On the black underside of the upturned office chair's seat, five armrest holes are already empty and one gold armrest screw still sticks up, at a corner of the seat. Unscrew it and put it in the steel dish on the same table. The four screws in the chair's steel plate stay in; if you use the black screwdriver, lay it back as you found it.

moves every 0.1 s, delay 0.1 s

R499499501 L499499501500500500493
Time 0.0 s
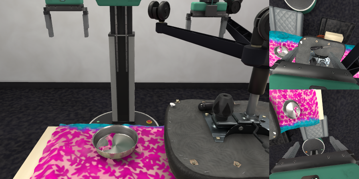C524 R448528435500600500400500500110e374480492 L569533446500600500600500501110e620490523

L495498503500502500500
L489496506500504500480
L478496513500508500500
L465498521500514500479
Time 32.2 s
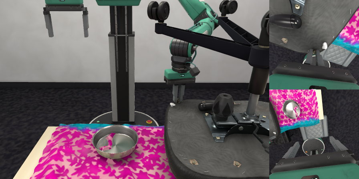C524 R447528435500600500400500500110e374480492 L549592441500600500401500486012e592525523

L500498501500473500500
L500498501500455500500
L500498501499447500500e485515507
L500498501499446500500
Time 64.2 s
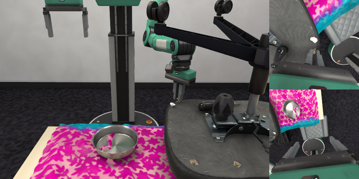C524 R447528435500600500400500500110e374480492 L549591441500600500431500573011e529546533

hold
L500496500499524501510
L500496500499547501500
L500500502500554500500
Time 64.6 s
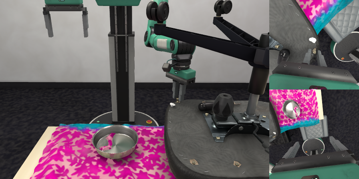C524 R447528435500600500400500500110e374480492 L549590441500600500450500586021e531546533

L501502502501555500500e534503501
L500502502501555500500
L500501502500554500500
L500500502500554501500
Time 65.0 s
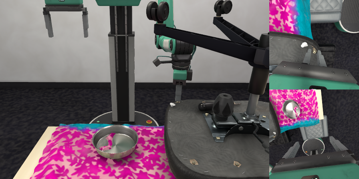C524 R447529435500600500400500500110e374480492 L549591441501600500520500598021e544548534

L500500502501554501500
L500500501501554500500
L500499501500555500500
L500499501500554501500
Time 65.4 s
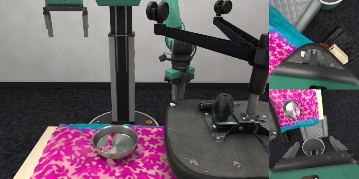C524 R447528435500600500400500500110e374480492 L549591441501600500586499551021e557547534

L500499501501555501500
L500499501501554500500
L500499501500554500500
L500499501500554501500
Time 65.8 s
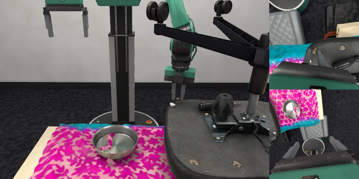C524 R447528435500600500400500500110e374480492 L549591441501600500592500462021e569543532

L501499501500555500500
L500499502500554500500
L500499501500554500500
L500499501500554501500
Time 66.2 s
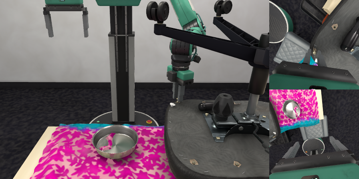C524 R447528435500600500400500500110e374480492 L549591441501600500534500406021e580537529

L500499501501554501500
L500498501500554500500
L500498501500554500500
L500499502500555500500
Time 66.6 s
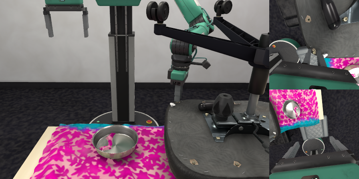C524 R447528435500600500400500500110e374480492 L549591441500600500463500407021e588531526

L500499501500555500500
L500499501500554500500
L499499501500549501486
L500498501500527501500
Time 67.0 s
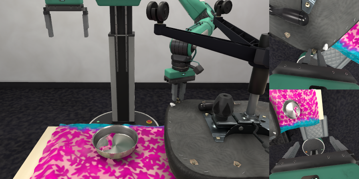C524 R447528435500600500400500500110e374480492 L549591441500600500404500474021e593525523

L500499501500500500500
L500498501500473500500
L500498501500455500500
L500498501500447500500e485515506
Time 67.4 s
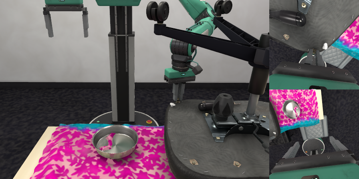C524 R447528435500600500400500500110e374480492 L549591441500600500408500461011e593524523

L500498501500446500500
L500498501500446500500
L501498501500446499500
L501498501500446499500
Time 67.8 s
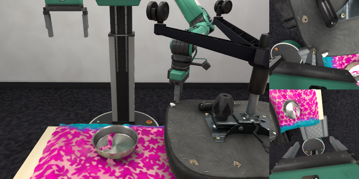C524 R447528435500600500400500500110e374480492 L549591441499600500465500406011e588531526

L501498501500446500500
L501498501500446500500
L501498501500447499500
L501497501500446499500
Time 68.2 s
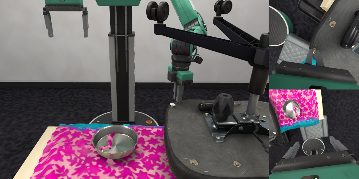C524 R447528435500600500400500500110e374480492 L549591441500600500544500410011e581536529

L501498502500446500500
L500497502500447500500
L500497502500446500500
L500498502500446500500
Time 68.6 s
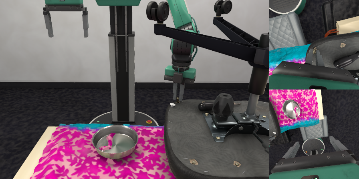C524 R447528435500600500400500500110e374480492 L549591441500600500596500471011e572542532

L500499501499447500500
L499500500500446500500
L499499500500446500500
R500499501 L500499500500446499500
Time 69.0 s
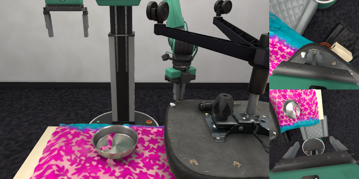C524 R447528435500600500400500500110e374480492 L549591441499600500586501550011e561546534

L500499501500447499500
L500499501499447500500
L500498501499446500500
L500498501500447499500
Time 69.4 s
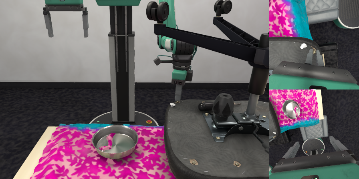C524 R447528435500600500400500500110e374480492 L549591441499600500523500597011e547548534

L500497501500447499500
L500497501500447499500
L500497500499450500500
L500498500499469500500
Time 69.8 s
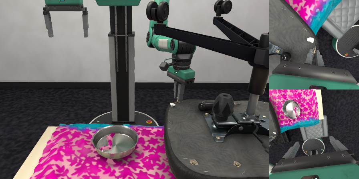C524 R447528435500600500400500500110e374480492 L549590441500600500446499584011e533547533

L500498501500489499500
hold
L501499501500500500500
L501498501
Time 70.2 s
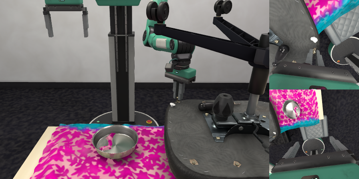C524 R447528435500600500400500500110e374480492 L549590441500600500431500573011e529546532

L500493501
L499489501
L492490504498502500500
L481494506496503500500e494504510
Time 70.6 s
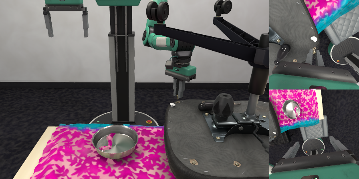C524 R447528435500600500400500500110e374480492 L548587441500600500431500573011e528545532

L465495503494506500500e500507515
L453494498492508501500e506507513
L449494490491509501500e501503505
L450496481491509501500e501498495
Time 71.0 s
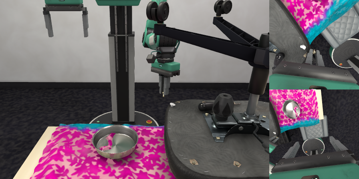C524 R447528435500600500400500500110e374480492 L534585442500600491437507578011e528548538

L451496473490509501500e498494487
L456496469490509501500e492490483
L458497465490509501500e488487479
L461498461490509501500e489483474
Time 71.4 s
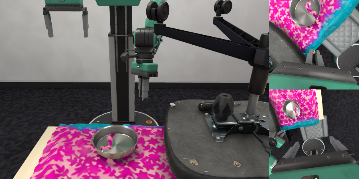C524 R447528435500600500400500500110e374480492 L511584429497597476450519584011e526546535

L464499458490509501500
L468501456490509501500
L474507453490509501500
L480513454490509501500
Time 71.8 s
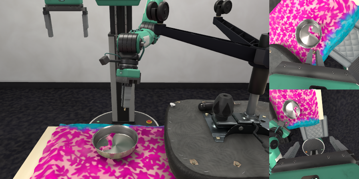C524 R447528435500600500400500500110e374480492 L497585412493594466460529587011e521538523

L489519466491508501500
L496521479493506501500
L500517491495504501500
L501511498497503500500
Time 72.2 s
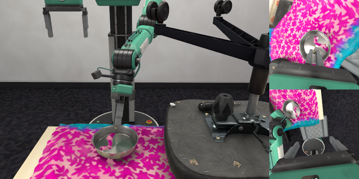C524 R447529435500600500400500500110e374480492 L491594396488588455470540587011e521528511

hold
L501500501
hold
hold
hold
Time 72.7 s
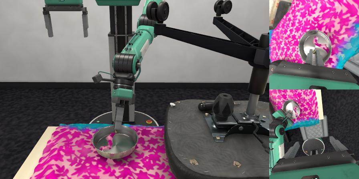C524 R447528435500600500400500500110e374480492 L491596396487588454472541586011e521528510

hold
hold
L502499502
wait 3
L501499502
L502501502
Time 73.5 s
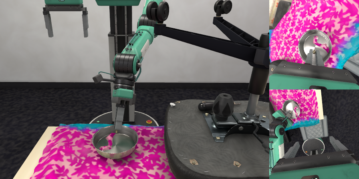C524 R447528435500600500400500500110e374480492 L491596396487588454472541586011e521528510

L504503502
L504504501
L503504501
L503503502
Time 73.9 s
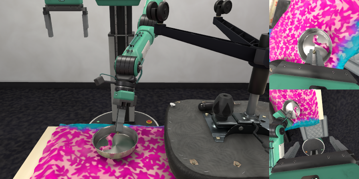C524 R447528435500600500400500500110e374480492 L492598396487588454472541587011e522528510

L504503502
L504504502
L504504502
L503503502
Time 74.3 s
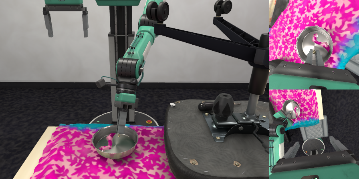C524 R447528435500600500400500500110e374480492 L493601396487588454471541587011e522527510

L502503502
L501504502
L501504501
L501503501
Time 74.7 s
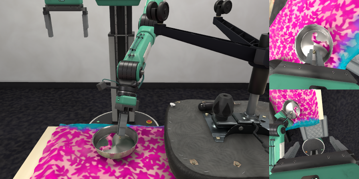C524 R447528435500600500400500500110e374480492 L494603396487588454471541586011e522527509

L501502502
L501502502
L500502502
L500502502
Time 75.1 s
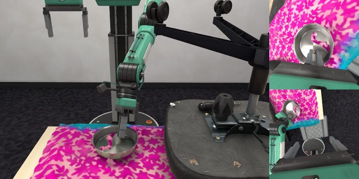C524 R447528435500600500400500500110e374480492 L494605396487588454471541586011e522525508

L501502502
L502502502
L501498502
hold
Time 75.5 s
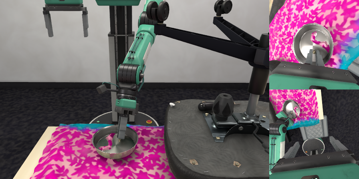C524 R447528436500600500400500500110e374480492 L494605396487587453471542586011e522524507

hold
hold
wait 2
L501498502500500500510
hold
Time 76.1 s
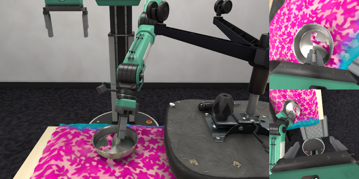C524 R447528435500600500400500500110e374480492 L494605396487588454471541586011e522525507

hold
hold
L502497503500500501505
L502491504
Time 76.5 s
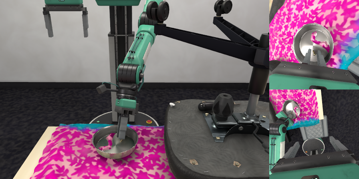C524 R447528435500600500400500500110e374480492 L494605396487588454472541586021e522525507

L502483507500500500515
L503471510
L505464515500500500516
L505462518
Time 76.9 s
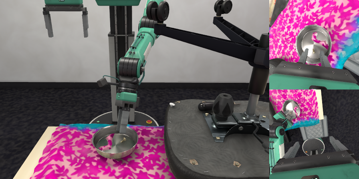C524 R447528435500600500400500500110e374480492 L494600398486588454471541587041e523531513

L505465519
L505472517
L504480514
L503487510
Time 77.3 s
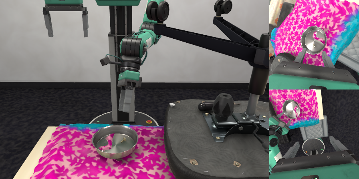C524 R447528435500600500400500500110e374480492 L496584406486588454471541586057e523539523

L502493506500500500503
hold
hold
L501499501
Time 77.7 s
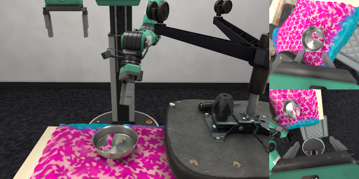C524 R447528435500600500400500500110e374480492 L497580408486588454471541586060e523540526

hold
hold
hold
hold
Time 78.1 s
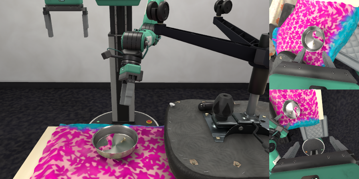C524 R447528435500600500400500500110e374480492 L497580408486588454471541587060e523540526

hold
hold
hold
hold
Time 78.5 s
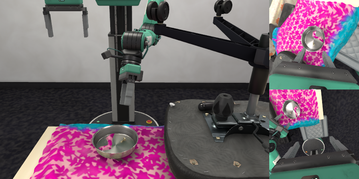C524 R447528435500600500400500500110e374480492 L497580408486588454471541587060e523540526

done
